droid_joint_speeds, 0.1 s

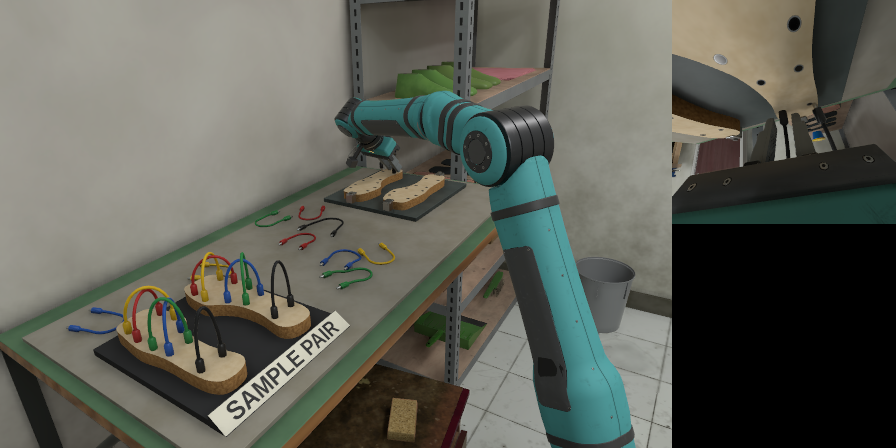R joints 29 22 76 -42 72 83, 750 -543 63, -13 -65 -75, 98 -20 0, 22. Camera 47 670 490, 56 -73 -39, -81 -58 -6

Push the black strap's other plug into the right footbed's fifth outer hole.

[-0.04, -0.01, -0.07, 0.11, 0.05, -0.13, 0.80]
